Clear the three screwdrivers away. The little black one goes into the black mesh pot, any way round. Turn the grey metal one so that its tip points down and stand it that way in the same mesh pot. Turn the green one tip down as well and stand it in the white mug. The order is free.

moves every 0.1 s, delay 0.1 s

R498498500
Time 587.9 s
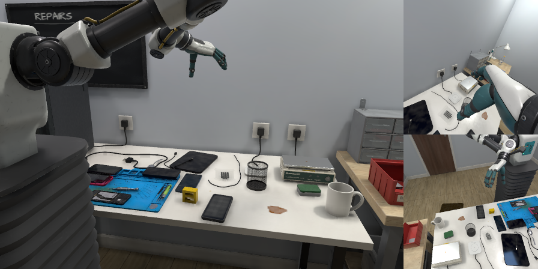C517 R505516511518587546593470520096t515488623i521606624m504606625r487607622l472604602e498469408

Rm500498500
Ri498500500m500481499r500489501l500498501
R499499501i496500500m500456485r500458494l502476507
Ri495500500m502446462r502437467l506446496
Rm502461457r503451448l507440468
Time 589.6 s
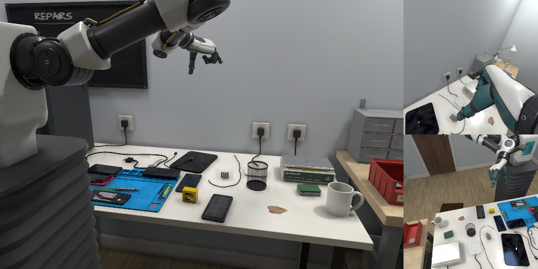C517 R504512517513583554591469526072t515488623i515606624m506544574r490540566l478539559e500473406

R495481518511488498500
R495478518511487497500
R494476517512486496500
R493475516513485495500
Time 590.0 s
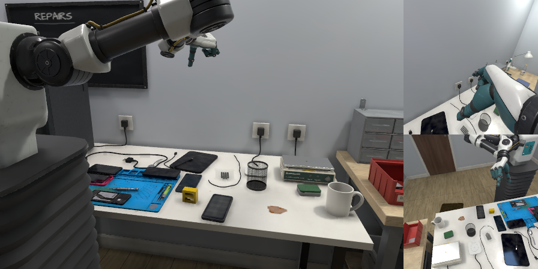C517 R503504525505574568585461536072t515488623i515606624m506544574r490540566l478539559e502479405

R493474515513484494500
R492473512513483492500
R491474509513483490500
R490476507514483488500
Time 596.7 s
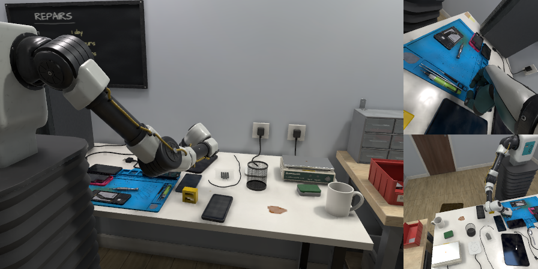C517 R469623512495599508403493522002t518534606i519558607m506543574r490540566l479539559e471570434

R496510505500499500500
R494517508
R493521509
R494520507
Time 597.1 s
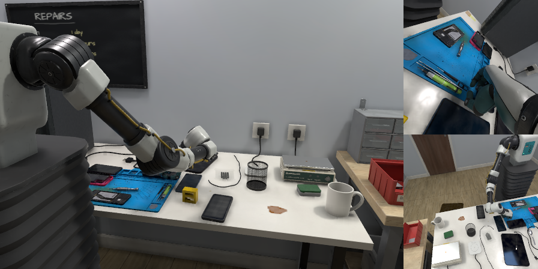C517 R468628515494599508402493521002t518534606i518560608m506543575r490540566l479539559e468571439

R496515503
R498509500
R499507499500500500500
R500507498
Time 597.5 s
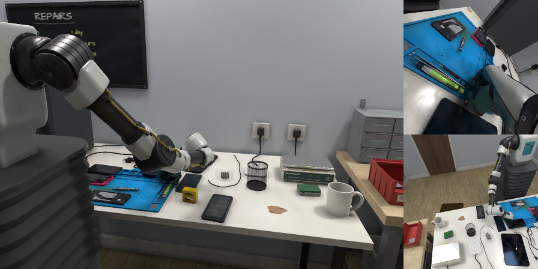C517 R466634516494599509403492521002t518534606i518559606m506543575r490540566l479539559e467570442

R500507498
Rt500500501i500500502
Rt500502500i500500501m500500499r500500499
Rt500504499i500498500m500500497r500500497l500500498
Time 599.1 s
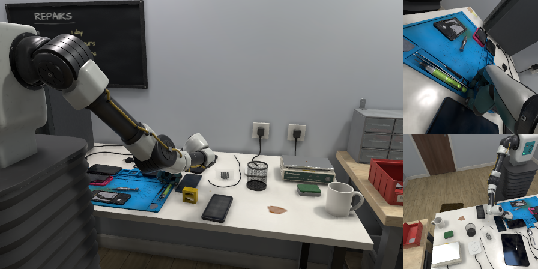C517 R467634515494599508402493521001t518536605i518560607m506543573r491540564l479539559e467571440

Rt500497502i500500501m500500502r500500502l500500502
Rl500500501
Rt499497502
hold
R500500498t499497502
R500498497t499496503
R500497495
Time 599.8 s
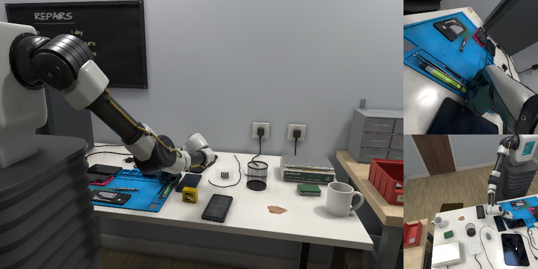C517 R467634515494600508402493521002t517535606i518560608m506543574r491540566l478539560e467571440

R500497493
R498498491
R497499489
R497499490t501499500
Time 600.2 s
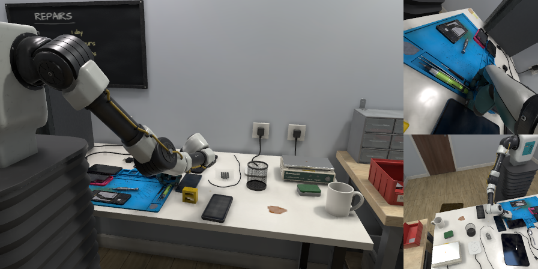C517 R467633512494600508402493521004t516533608i518560608m506543574r491540566l478539560e468572436

R498499491
R498499494
Rt502500500
R499499499
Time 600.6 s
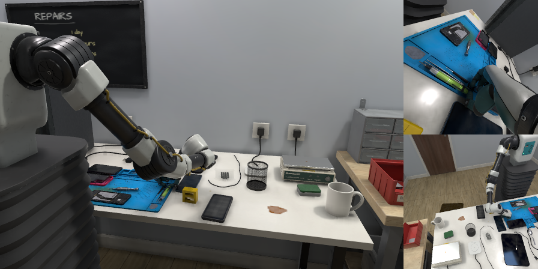C517 R467633509494600508402493521004t517533607i518560608m506543574r491540566l478539560e468573433

hold
Rt501501500
hold
Rt501501499
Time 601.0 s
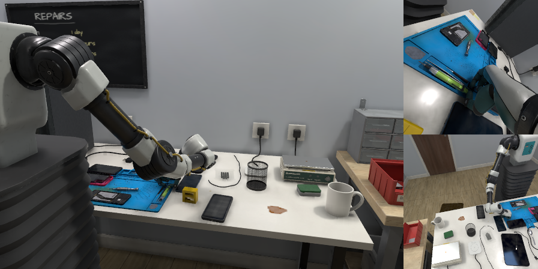C517 R467633509494600508402493521003t518534607i518560608m506543574r491540566l478539560e468573433

Rt500503499i500496499
Rt500504500i501494500
Rt499503500
Rt500502500i501495500
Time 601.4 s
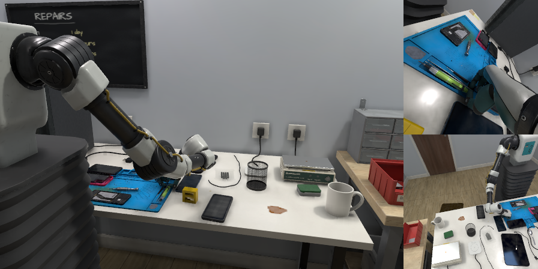C517 R467633509494600508402493521000t518537607i519555608m506543574r491540566l478539560e468573433

Rt499502500i500496500
Rt500502500i500497499
Rt500500499
Rt501502497i501496497m500500498r499500498l501501498
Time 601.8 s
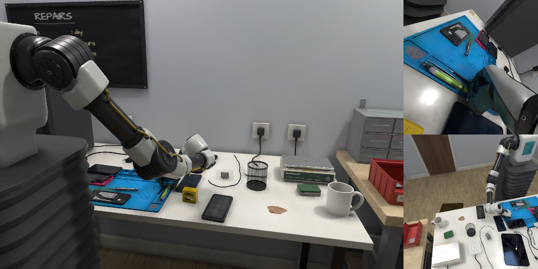C517 R467633509494600508402493521000t517538607i519552608m507543574r491540566l478539560e468573433

Rt501503497i501495497m500500497r500500497
R499497500t500504498m500500497r500500497l501500497
R500495500m500500497r500500497l501500497
R499490500m500500497r500500497
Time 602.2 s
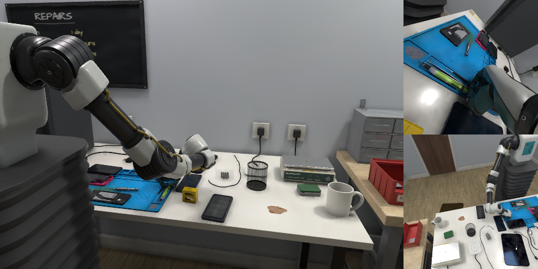C517 R467633510494600508402493521000t518538606i519551608m507543570r490540562l479539556e468573433

R497487500500501499500m500500497r500500497l500500498
R490489503500503499500m500500497r500500497l500500498
R483494507500505500500
R479498509500505501500m500500497r500501498l500501498
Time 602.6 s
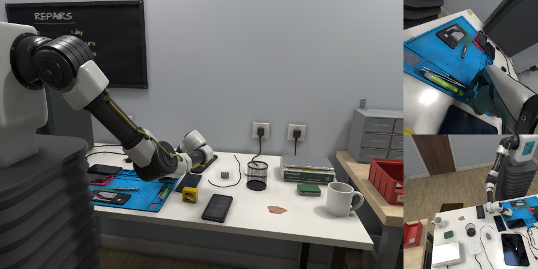C517 R463629511495600508403493525000t517538606i519551608m507543567r491540559l479540554e467574432

R480501508500505500500
R486504505
R493508502i501495497m500501498r499501499l500501499
R498508500
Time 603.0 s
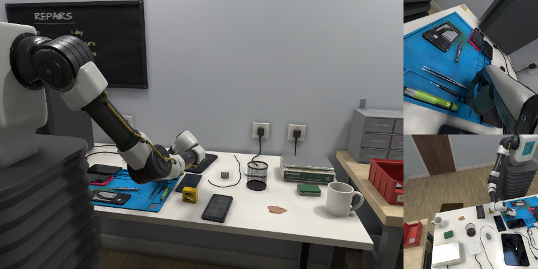C517 R458632514495600508405493529000t517538606i519551608m507544564r490541557l479541552e464575433

R499506500
R499502500501501500500t501505498m500501499r500501499l500501499
hold
hold
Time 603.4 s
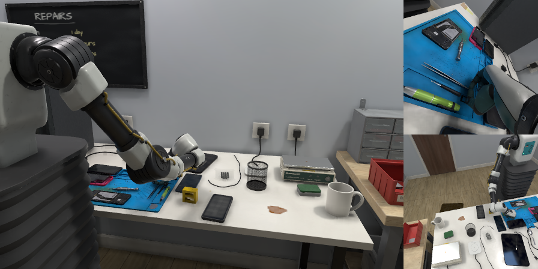C517 R458633514495599509405493530000t517538606i519551608m507545562r490542556l478542551e463576433

Rt501504499i501496498r500501500
Rt500501499i500498499
Rt500499500i500501500r500499500
Rt500497500i500503500r500499500
Rt500495500i499505500
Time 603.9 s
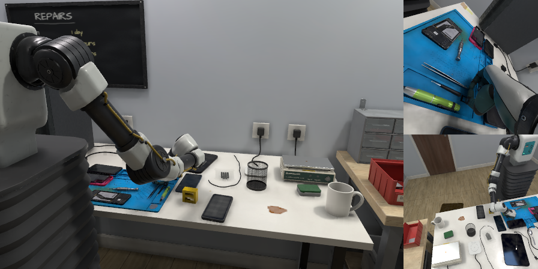C517 R458633514495599509405493530000t517537606i519552608m507545562r490542556l478542551e463576433

Rt500490501i498512500m500499504r500499504l500500502
Rt500492500m500498507l501498505
Rt500492501i499506500m500499508r500499507l501497504
Rt501494502m499500506l500498504
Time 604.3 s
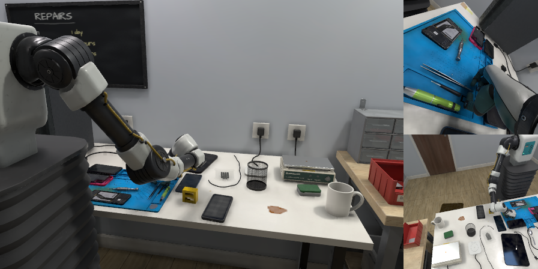C517 R458633514495599509405493530010t517528605i518564608m507543569r490540561l479540555e463576433

R499496499m499500505r500500504l500500503
R499493499499500500500t501497501m500500502l500500503
R500488499499499500500t500502500m500500502r500500502
R502483498t500506499
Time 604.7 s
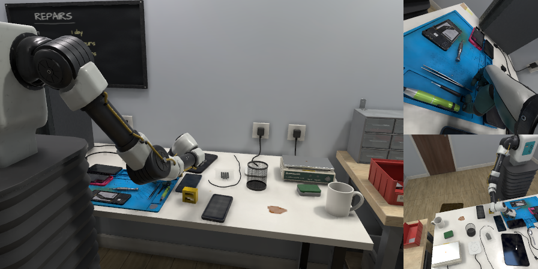C517 R458631513495600508405493529014t518525607i518564608m506543573r490540565l478539559e464575432

R507485491499497500500l501500501
R513492482497495500500
R518497477496494501500t500501500
R519499476496494501500
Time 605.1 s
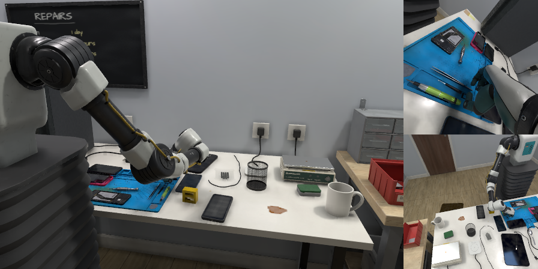C517 R463628507495600505403494524008t518530606i518564608m506543574r490540566l479539559e468574430

R516503480497495501500
R510508487498497500500
R504511493
R501510497499499500500
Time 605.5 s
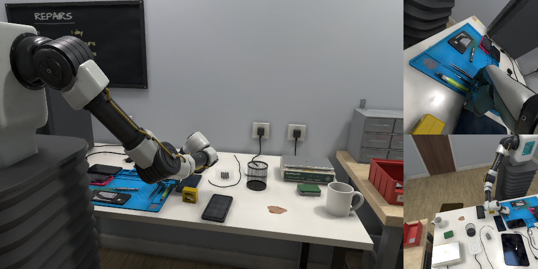C517 R468631501494600501402493519008t518530606i518564608m506543574r490540566l479539559e471572428

R499508499
R499505500
R499503500
hold
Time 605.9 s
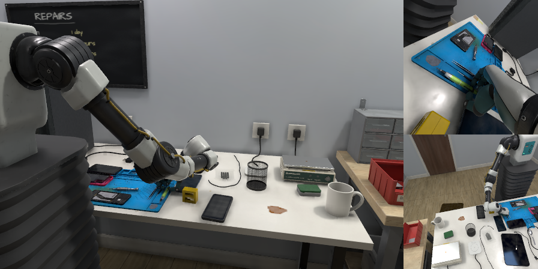C517 R468633501494600501402494519008t518530606i518564608m506543574r490540566l479539559e470572429

hold
Rt500504501i501495500
hold
Ri501495500
Rt499503500i500495500
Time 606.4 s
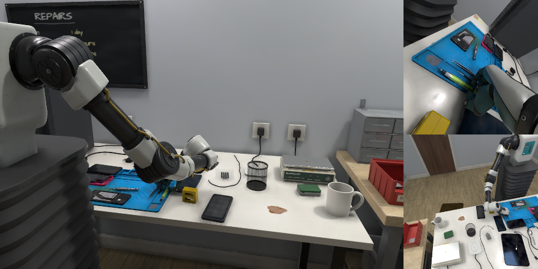C517 R468633501494600501402494519004t518532606i518560608m506543574r490540566l479539559e470572429

Rt499499499i500499499
Rt500502498i501496497m500500499r500500499l500500499
Rt500506497i501494496m500500497r500500497l500500497
Rt500507497i501493496
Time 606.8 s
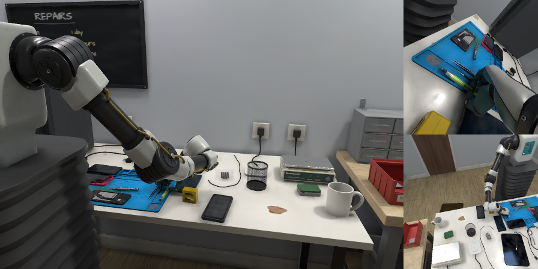C517 R468633501494600501402494519002t518533605i519557607m506543573r490540565l479539559e470573429

Rt500508497i501492497m500500497r500500497l501500497
R498500500m500500497r500500497
R498498500m500500497r500500497l500500498
R498494500m500500497r500500497l500500498
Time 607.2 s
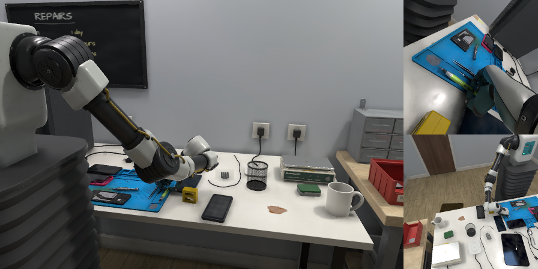C517 R468633501494600501402494519001t518534606i518557608m506543569r490540561l479539555e470573429

R499489500t500507496i501493496m500500497r500500497l500500498
R499483500t500504498i501496498m500500497l500501498
R499481499t500503498i501497498m500500497r499501498
R499482499m500501498l500501499
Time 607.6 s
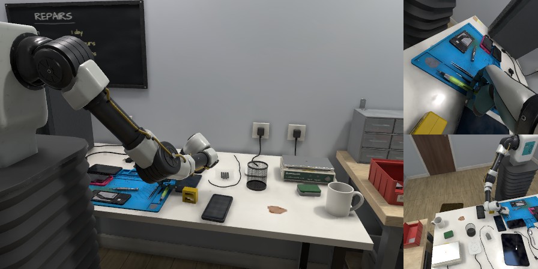C517 R468629501493600501402493519001t518534606i519557608m506543565r491540558l479540553e471572428

R499486500r500502499l500501499
R499491500t500502499
hold
hold
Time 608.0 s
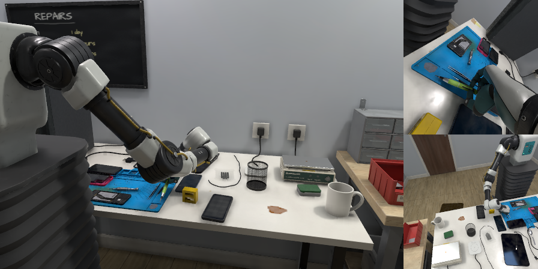C517 R468624501493600501402493519001t518534606i519557608m506544564r490542557l478541552e472571427

hold
hold
R499493500
R499487500
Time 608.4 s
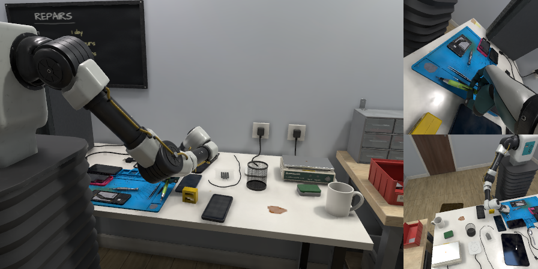C517 R468624501493600501402493519001t518534606i519557608m506544564r490542557l478541552e473571427

R502477500500501499500
R506469501500502498500
R515464503500505496500
R525463504499508494500
